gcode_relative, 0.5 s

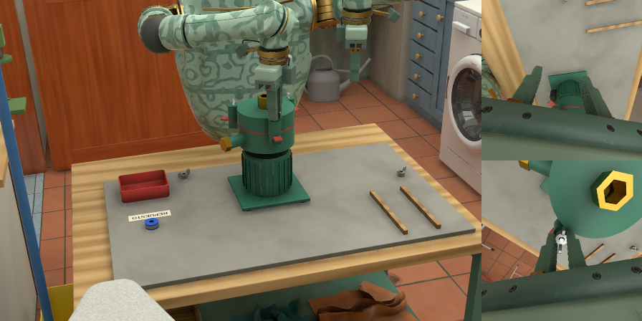R 570 -56 258, 0 0 -100, -80 60 0, 16. L 490 165 301, 0 0 -100, 92 -38 0, 58. Base. Camera 1910 -436 836, -87 19 -45, 24 97 -4

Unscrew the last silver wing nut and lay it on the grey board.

T1 G91 G1 X-0.1 Y0.2 Z0.2 A-0.1 B-0.3 C63.7 S0.0
